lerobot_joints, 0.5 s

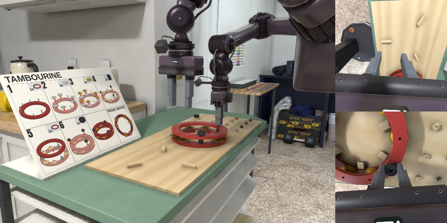R joints 95 32 -108 112 -74 -2 158, 405 -101 64, 0 0 -100, 19 -98 0, 24. L joints 141 55 -133 129 -74 21 -121, 382 244 195, 0 0 -100, 99 -12 0, 40. Torso joints 768. Base. Camera 24 887 334, 51 -83 -22, -85 -52 0
{"right_j1.pos": 95.2, "right_j2.pos": 31.9, "right_j3.pos": -107.8, "right_j4.pos": 112.1, "right_j5.pos": -74.5, "right_j6.pos": -1.7, "right_j7.pos": 158.2, "right_grip.pos": 22, "left_j1.pos": 140.5, "left_j2.pos": 55.2, "left_j3.pos": -133.5, "left_j4.pos": 128.6, "left_j5.pos": -73.9, "left_j6.pos": 20.8, "left_j7.pos": -121.0, "left_grip.pos": 36, "t1.pos": 768.4, "forward.pos": 0.0, "left.pos": 0.0, "turn_left.pos": 0.0}

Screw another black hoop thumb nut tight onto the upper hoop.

{"right_j1.pos": 97.8, "right_j2.pos": 31.3, "right_j3.pos": -110.1, "right_j4.pos": 112.8, "right_j5.pos": -72.8, "right_j6.pos": -0.1, "right_j7.pos": 146.6, "right_grip.pos": 32, "left_j1.pos": 141.1, "left_j2.pos": 55.3, "left_j3.pos": -133.2, "left_j4.pos": 128.6, "left_j5.pos": -74.3, "left_j6.pos": 21.4, "left_j7.pos": -121.1, "left_grip.pos": 36, "t1.pos": 764.5, "forward.pos": 0.0, "left.pos": 0.1, "turn_left.pos": 0.0}
